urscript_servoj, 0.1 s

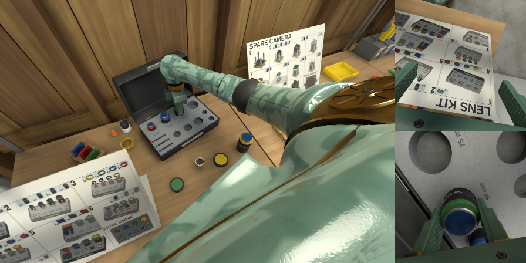R joints 48 30 -40 60 79 -105 -25, 539 -339 870, 0 -1 -100, -95 32 -1, 43. L joints 80 62 -66 127 139 -131 94, 363 268 1127, 0 1 -100, 30 95 1, 110. Torso joints 418. Base. Head -42 55. Camera 94 -48 1445, 43 -38 -82, -67 -74 0
servoj([0.8357, 0.5249, -0.6987, 1.0411, 1.3805, -1.8331, -0.4321]) # right
rq_move(154) # right
servoj([1.3888, 1.0777, -1.1493, 2.2080, 2.4257, -2.2795, 1.6341]) # left
rq_move(0) # left
set_torso([0.418])
set_base([0.000, 0.000, 0.0000])
set_head([-0.7337, 0.9592])

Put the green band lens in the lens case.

servoj([0.8362, 0.5258, -0.6984, 1.0420, 1.3822, -1.8352, -0.4313]) # right
rq_move(122) # right
set_base([0.000, 0.000, -0.0001])
set_head([-0.7316, 0.9582])
